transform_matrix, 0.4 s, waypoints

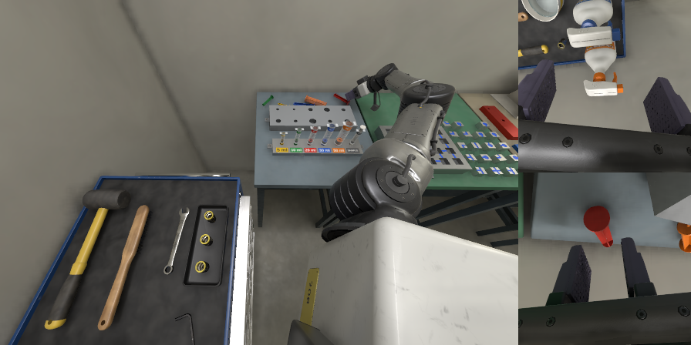R -4 -944 57, 51 -32 -80, 54 84 0, 35. L 378 366 500, 0 0 -100, 0 100 0, 94. Base. Head -71 60. Camera 182 -64 605, 16 -48 -86, -95 -32 0
right matrix: -0.672 0.537 0.510 -0.004 0.430 0.843 -0.322 -0.944 -0.603 0.003 -0.798 0.057; gripper: 0.035
left matrix: -1.000 0.000 0.000 0.378 0.000 1.000 -0.001 0.366 0.000 -0.001 -1.000 0.500; gripper: 0.094
base: 0.000 0.000 0.000
head: -1.241 1.040

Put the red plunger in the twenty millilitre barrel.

right matrix: -0.667 0.542 0.510 -0.004 0.431 0.840 -0.329 -0.947 -0.607 0.001 -0.795 0.024
left matrix: -1.000 0.000 -0.001 0.378 0.000 1.000 0.000 0.366 0.001 0.000 -1.000 0.500
head: -1.239 1.040
